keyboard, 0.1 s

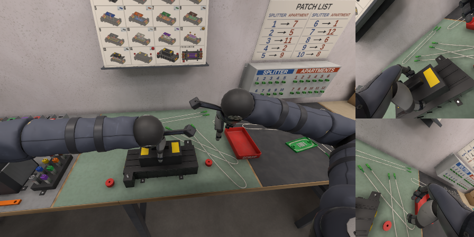R 153 380 392, 0 100 1, 26 -1 96, 38, tips 15 21 124, 24 73 125, 6 73 125, -10 40 66, -22 40 59. L -64 421 342, 0 100 0, 10 0 -100, 66, tips 15 -7 124, 24 -87 125, 7 -88 125, -10 -40 61, -21 -39 56. Base. Head -20 39. Camera 519, 0 62 78, 100 0 0

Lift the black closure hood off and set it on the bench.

L> x15 ring 0 0 -2 little 0 0 -2
